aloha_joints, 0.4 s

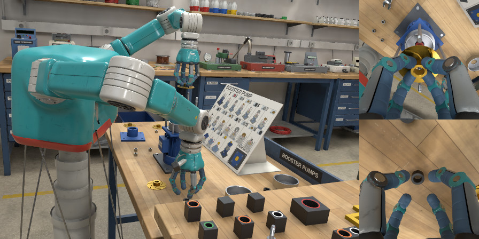R joints 91 61 -100 109 92 -64 -47, 438 -243 45, -1 0 -100, -37 93 0, 38, tips 0 -26 124, 26 0 123, 0 26 123, -26 0 123. L joints 124 47 -88 99 -56 85 98, 401 77 307, 0 0 -100, 92 39 0, 15, tips 0 14 122, 14 0 122, 0 -15 122, -15 0 122. Torso joints 350. Base. Camera 442 -1094 498, -4 96 -27, 100 7 7
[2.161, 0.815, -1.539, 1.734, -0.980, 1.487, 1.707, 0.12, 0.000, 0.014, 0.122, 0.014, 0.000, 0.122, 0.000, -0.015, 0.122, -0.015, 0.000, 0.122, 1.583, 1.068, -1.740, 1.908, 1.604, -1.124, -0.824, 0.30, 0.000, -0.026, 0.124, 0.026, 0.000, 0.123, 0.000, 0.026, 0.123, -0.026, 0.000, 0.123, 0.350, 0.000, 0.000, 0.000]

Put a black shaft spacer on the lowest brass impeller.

[2.160, 0.748, -1.538, 1.734, -0.988, 1.448, 1.763, 0.00, 0.000, 0.002, 0.116, -0.003, 0.000, 0.113, 0.000, 0.003, 0.112, 0.003, 0.000, 0.112, 1.584, 1.068, -1.740, 1.908, 1.604, -1.124, -0.824, 0.30, 0.000, -0.026, 0.124, 0.025, 0.000, 0.123, 0.000, 0.025, 0.124, -0.026, 0.000, 0.124, 0.350, 0.000, 0.000, 0.001]
